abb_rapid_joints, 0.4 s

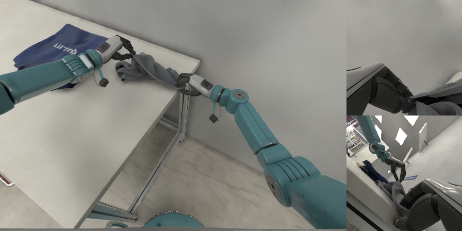R joints 38 8 -20 60 106 -43 -94, 628 -31 803, 43 63 -64, 37 53 76, 17, tips 15 31 124, 21 63 125, 4 64 125. L joints 78 36 -92 59 39 22 39, 726 164 896, 58 -47 -67, -51 42 -75, 0, tips 14 -37 125, 20 -50 125, 5 -49 126. Torso joints 253. Base. Head 0 56. Camera 161 0 1296, 56 0 -83, 0 -100 0
T_ROB_R: MoveAbsJ [38.4,7.6,-19.6,59.8,106.3,-42.6,-93.5], vmax, fine, tool0;
T_ROB_R: g_MoveTo 17.0;
T_ROB_R: Set_thumb [15.3,31.1,123.9];
T_ROB_R: Set_index [21.2,62.6,124.8];
T_ROB_R: Set_middle [4.4,63.6,124.9];
T_ROB_L: MoveAbsJ [78.1,36.0,-91.7,59.0,39.4,21.9,39.1], vmax, fine, tool0;
T_ROB_L: g_MoveTo 0.0;
T_ROB_L: Set_thumb [14.4,-36.9,125.2];
T_ROB_L: Set_index [20.2,-50.0,125.5];
T_ROB_L: Set_middle [5.1,-48.5,126.1];
Set_torso [253.4];
Set_base [0.0,0.0,0.0];
Set_head [0.1,56.0];

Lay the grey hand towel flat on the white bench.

T_ROB_R: MoveAbsJ [38.2,8.3,-19.9,61.3,105.9,-42.4,-92.0], vmax, fine, tool0;
T_ROB_R: g_MoveTo 7.9;
T_ROB_R: Set_thumb [15.3,39.3,122.2];
T_ROB_R: Set_index [21.3,56.2,123.5];
T_ROB_R: Set_middle [4.4,58.6,124.1];
T_ROB_L: Set_thumb [17.0,-56.4,118.2];
T_ROB_L: Set_index [19.8,-38.2,120.8];
T_ROB_L: Set_middle [5.1,-42.1,122.8];
Set_base [-0.2,0.0,0.0];
